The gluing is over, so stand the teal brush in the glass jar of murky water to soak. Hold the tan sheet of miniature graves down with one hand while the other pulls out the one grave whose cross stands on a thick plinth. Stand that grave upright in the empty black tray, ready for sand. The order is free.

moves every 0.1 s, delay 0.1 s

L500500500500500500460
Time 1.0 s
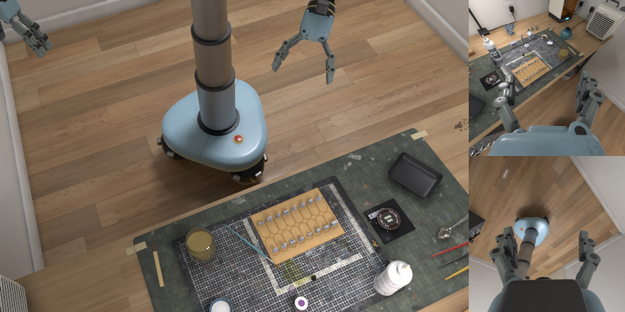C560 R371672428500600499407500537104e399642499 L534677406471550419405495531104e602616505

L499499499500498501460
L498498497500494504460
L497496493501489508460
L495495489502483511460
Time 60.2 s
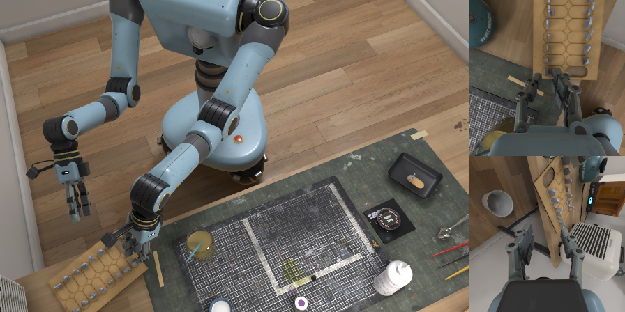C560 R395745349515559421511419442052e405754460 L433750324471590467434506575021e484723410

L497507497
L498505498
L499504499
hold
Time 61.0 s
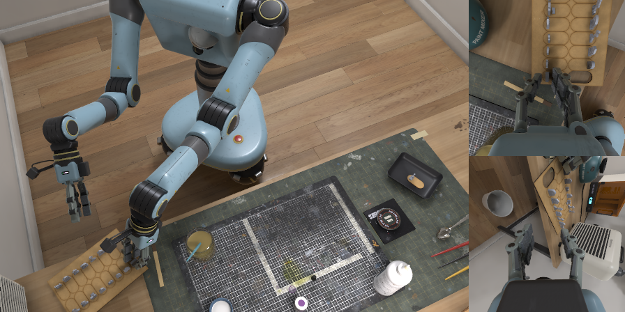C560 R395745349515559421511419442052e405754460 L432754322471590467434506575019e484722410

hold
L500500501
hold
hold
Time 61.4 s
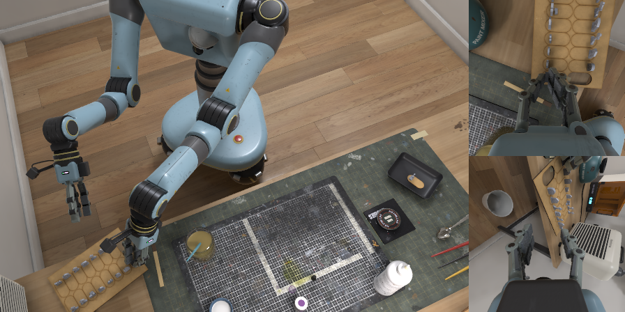C560 R395745349515559421511419442052e405754460 L432754322471590467434506575006e484722410

L500498500
L500495500
L501489501
L503482502499500501500
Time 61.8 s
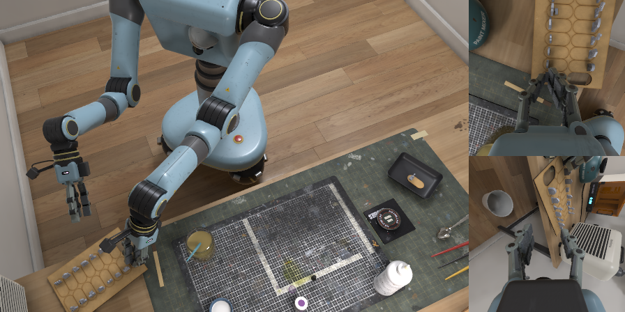C560 R395745349515559421511419442052e405754460 L432752322471590467434506575005e484721410

L507475503498500502500
L513469506497501503500
L520466509496502504500
L527464512494502506500
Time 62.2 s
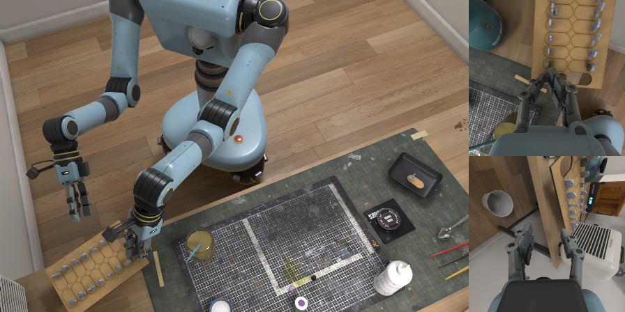C560 R395745349516559421511419442052e405754459 L438739325467587463435507576005e486726410

L533466514493502507500
L537468515493503507500
L540471516493504507500
L541473517494504508500
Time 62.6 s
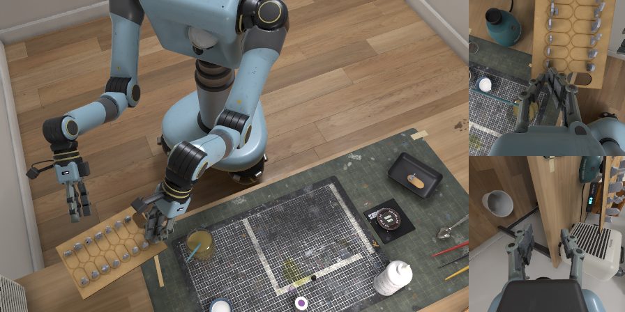C560 R395745349516559421511419442052e405754459 L453725331457578455437509577005e498737409

L543476516494503508500
L545478516494503507500
L546482515495504506500
L548485515496504505500
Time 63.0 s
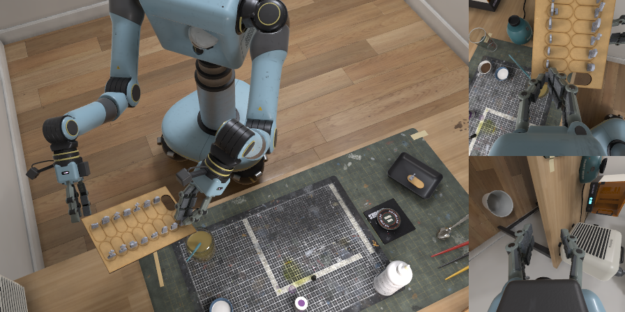C560 R395745349516559421511419442052e405754460 L472716338447569451440510579005e519742408

L549488514497504504500
L550491513498504504500
L551495511500504502500
L553498510501504500500
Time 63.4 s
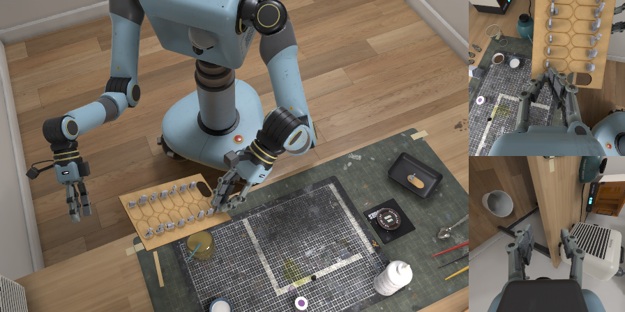C560 R395745349516559421511419442052e405754460 L494713344441565452444510582005e549741411

L553502508501504499500
L552507507502503498500
L551510506504503496500
L551513505505503494500
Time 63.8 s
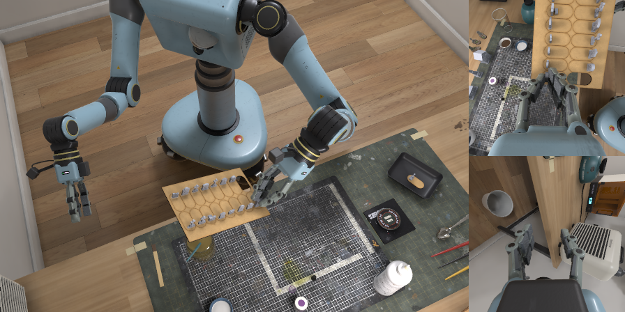C560 R395745349516559421511419442052e405754460 L516716347441569458449509586005e573733421

L550517503505503493500
L549520502505503492500
L548523502505503491500
L546525501506503491500
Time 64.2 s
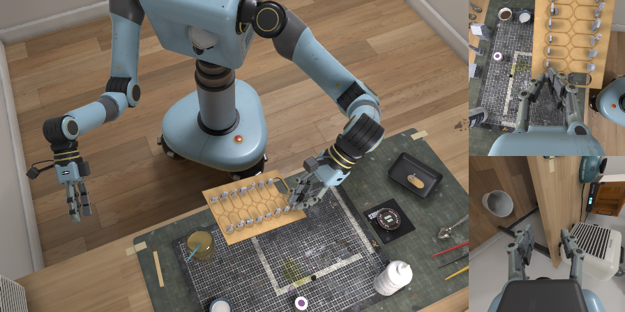C560 R395745349516559421511419442052e405754460 L538725348448578466455508589005e585726429

L544528500506503491500
L541532500506502491500
L535533501505502492500
L528533500504502493500
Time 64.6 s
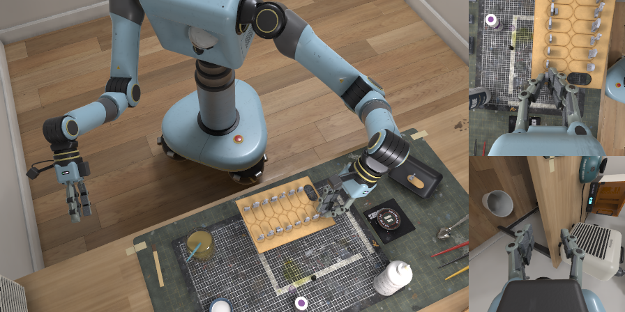C560 R395745349515559421511419442052e405754460 L556738348457587476460505591005e587726432

L520529500502501494500
L511524500501500497500
L506516501501500499500
L502510501
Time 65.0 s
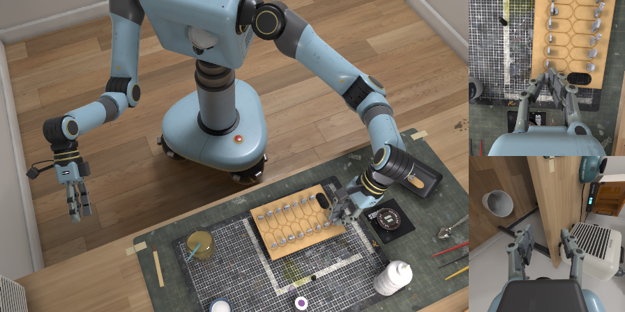C560 R395745349515559421511419442052e405754459 L562749348461590479461505592005e588727434

L500504500
L499500500
hold
hold
hold
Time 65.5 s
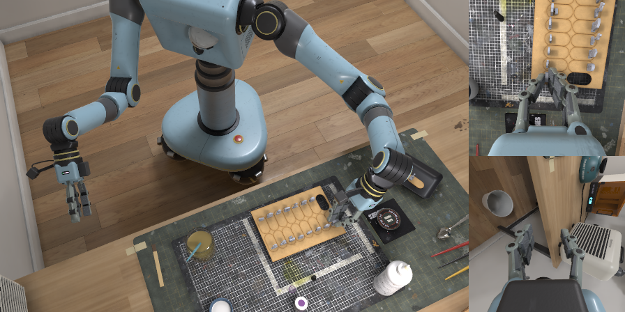C560 R395745349515559421511419442052e405754460 L562751347461590479461505592005e588728434

L500500500
L500503500
L500504501
L500504501499500501500
L500504501
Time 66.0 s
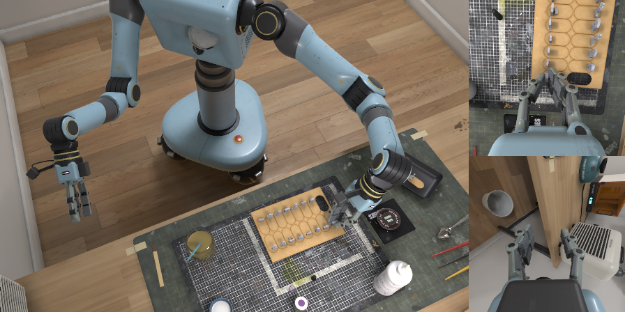C560 R395745349515559421511419442052e405754460 L562752347461590479461505592005e588728434

L500504500
L500505500
L500499500
hold
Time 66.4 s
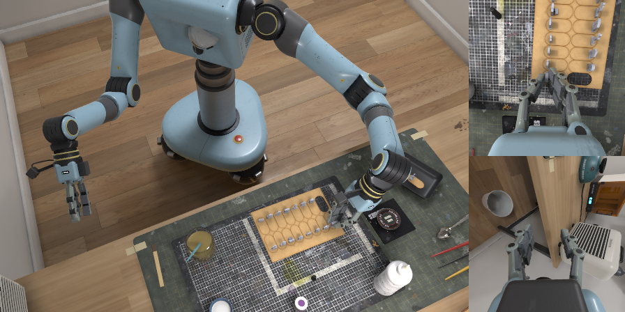C560 R395745349515559421511419442052e405754460 L562753347461589478461505592005e589728435

hold
hold
hold
hold
L500499501500500500514
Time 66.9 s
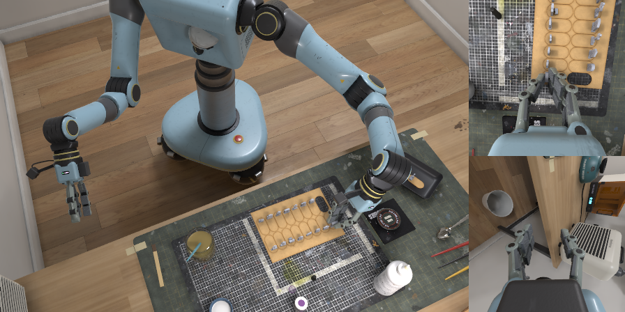C560 R395745349515559421511419442052e405754460 L562753347461589478461505592005e589728435

hold
hold
hold
L500500500
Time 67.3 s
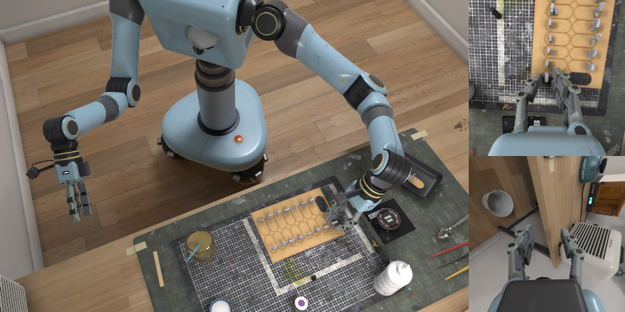C560 R395745349515559421511419442052e405754460 L562753347461589478461505592020e589728435

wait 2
L500495500
L500489501500500500513
L499480502
L499472503500500500531
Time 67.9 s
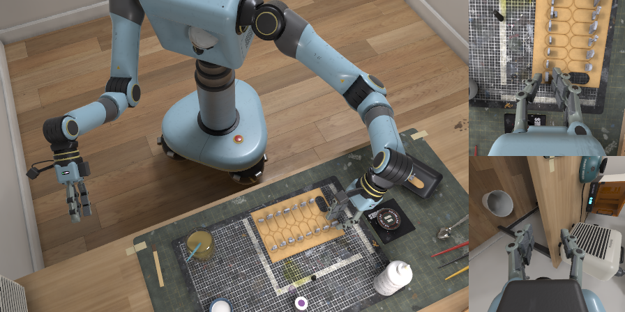C560 R395745349515559421511419442052e405754460 L562749348461589478461505592028e589727434

L498467507
L497465511500500500519
L497464513
L497466513
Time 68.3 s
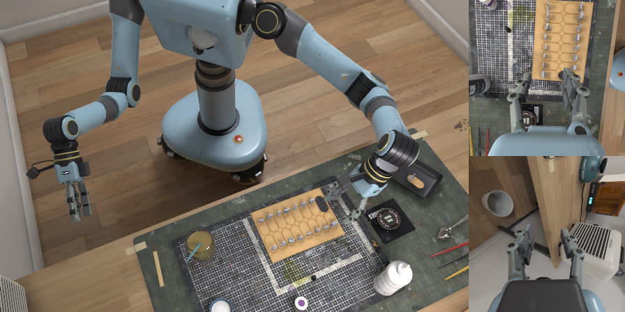C560 R395745349515559421511419442052e405754460 L561734352461589478461506592060e589722433

L497474510
L499483507
L499492504
hold
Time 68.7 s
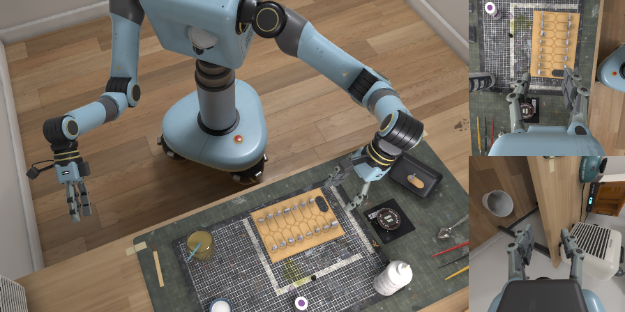C560 R395745349515559421511419442052e405754460 L560726355461589478461506592060e590719433

L500500500
hold
hold
hold
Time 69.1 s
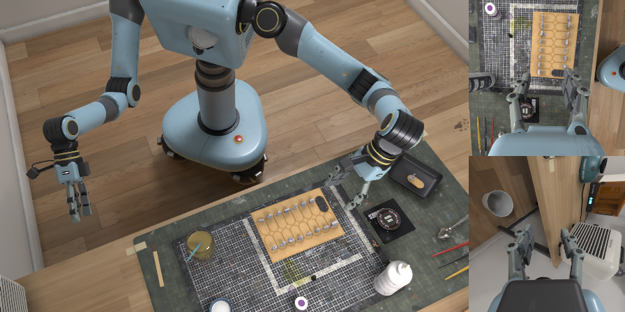C560 R395745349515559421511419442052e405754460 L560726355461589478461505592060e590719432

hold
hold
hold
hold
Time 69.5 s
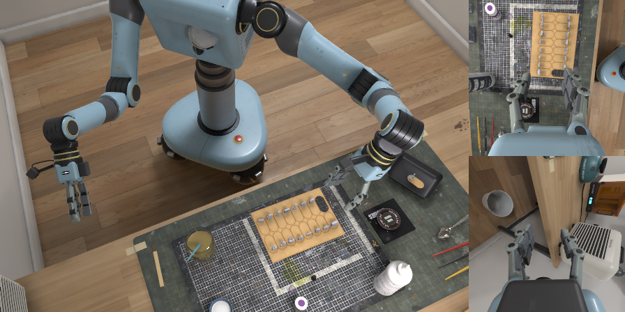C560 R395745349515559421511419442052e405754460 L560726355461589478461505592060e590719432

hold
hold
hold
hold
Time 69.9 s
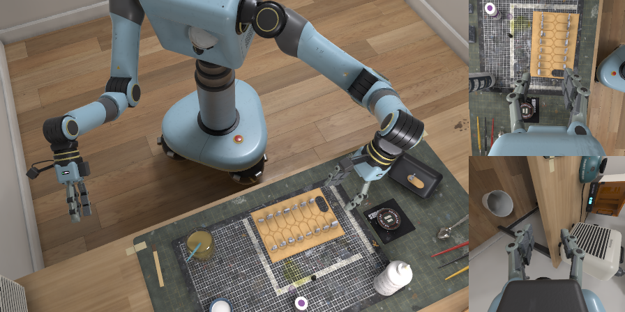C560 R395745349515559421511419442052e405754460 L560726355461589478461505592060e590719432

done
